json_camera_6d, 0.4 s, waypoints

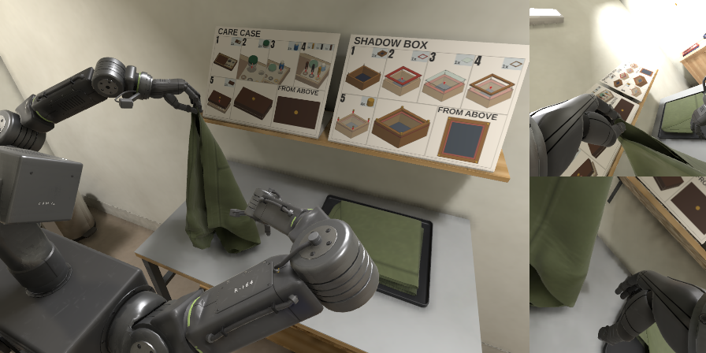R 19 134 866, 6 74 67, 24 -66 71, 57, tips 13 5 105, 17 74 105, 4 74 106, -10 75 102, -23 76 91. L -184 -169 776, 50 60 62, -82 56 12, 0, tips 18 -45 100, 18 -54 106, 3 -46 104, -11 -44 102, -23 -46 92. Base. Camera 782, -3 -80 -60
{"right": {"position": [0.019, 0.134, 0.866], "rotation": [-0.969, -0.115, 0.217, 0.238, -0.659, 0.714], "gripper": 0.057, "thumb": [0.013, 0.005, 0.105], "index": [0.017, 0.074, 0.105], "middle": [0.004, 0.074, 0.106], "ring": [-0.010, 0.075, 0.102], "little": [-0.023, 0.076, 0.091]}, "left": {"position": [-0.184, -0.169, 0.776], "rotation": [0.279, 0.570, -0.773, -0.819, 0.562, 0.119], "gripper": 0.000, "thumb": [0.018, -0.045, 0.100], "index": [0.018, -0.054, 0.106], "middle": [0.003, -0.046, 0.104], "ring": [-0.011, -0.044, 0.102], "little": [-0.023, -0.046, 0.092]}, "base": [0.000, 0.000, 0.000]}

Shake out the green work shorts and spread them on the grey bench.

{"right": {"position": [0.020, 0.134, 0.867], "rotation": [-0.969, -0.115, 0.217, 0.238, -0.659, 0.714], "gripper": 0.057, "thumb": [0.013, 0.005, 0.105], "index": [0.017, 0.074, 0.105], "middle": [0.004, 0.074, 0.106], "ring": [-0.010, 0.075, 0.102], "little": [-0.023, 0.077, 0.091]}, "left": {"position": [-0.164, -0.211, 0.759], "rotation": [0.277, 0.570, -0.774, -0.754, 0.628, 0.192], "gripper": 0.000, "thumb": [0.019, -0.072, 0.078], "index": [0.016, -0.026, 0.093], "middle": [0.004, -0.039, 0.099], "ring": [-0.011, -0.044, 0.102], "little": [-0.023, -0.047, 0.092]}, "base": [0.000, 0.000, 0.000]}
